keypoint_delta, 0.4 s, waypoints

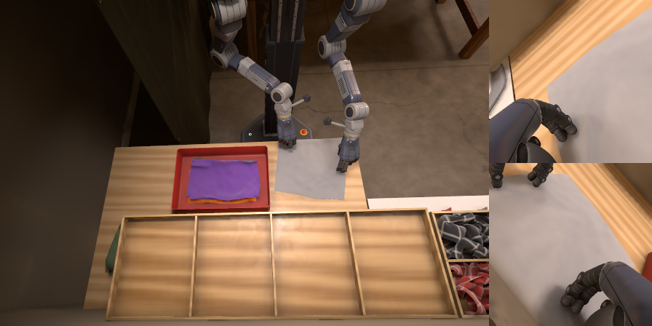R 129 1106 609, -3 99 10, 25 11 -96, 32, tips 15 23 124, 24 71 125, 7 70 126, -10 40 66, -22 39 59. L 345 1118 499, 0 100 -2, 11 2 99, 60, tips 15 -9 124, 24 -84 126, 6 -84 126, -10 -41 66, -21 -39 59. Base. Camera 1134, -5 91 41, 100 6 0

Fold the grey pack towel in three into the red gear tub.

R500500500499500504502501495t500500500i500500500m500500500r500500500l501500500 L500504501500500495501499504t499498500i500500500m500499500r500500499l500500500 B500500500
